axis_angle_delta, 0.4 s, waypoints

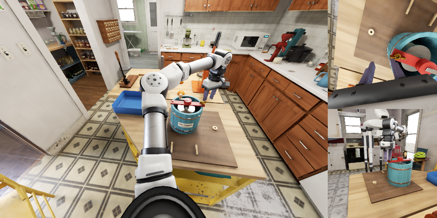R 781 -269 220, 0 0 -100, -45 90 0, 43. Base. Camera 255 -1 597, 75 -1 -66, -1 -100 0

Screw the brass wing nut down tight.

position: -3.0 1.1 0.1; rotation: 0.00 -0.02 1.00 17.9; gripper: 4.2
base: 0.0 0.0 0.0
